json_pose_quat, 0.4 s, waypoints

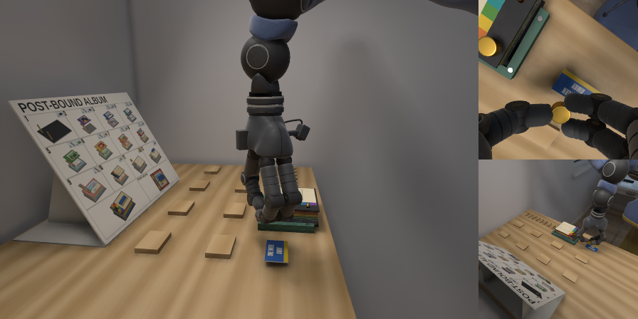R 563 -125 66, -1 0 -100, -77 64 1, 10, tips 0 -17 158, 15 15 159, -15 15 160. Base. Camera 347 365 295, 46 -85 -23, -88 -48 -1
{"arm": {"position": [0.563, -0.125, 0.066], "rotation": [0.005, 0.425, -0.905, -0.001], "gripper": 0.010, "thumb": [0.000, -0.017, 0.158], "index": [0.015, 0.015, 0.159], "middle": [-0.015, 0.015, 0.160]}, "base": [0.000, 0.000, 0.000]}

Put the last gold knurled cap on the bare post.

{"arm": {"position": [0.546, -0.171, 0.066], "rotation": [0.008, 0.624, -0.782, -0.001], "gripper": 0.000, "thumb": [0.000, -0.013, 0.156], "index": [0.015, 0.012, 0.158], "middle": [-0.015, 0.010, 0.157]}}
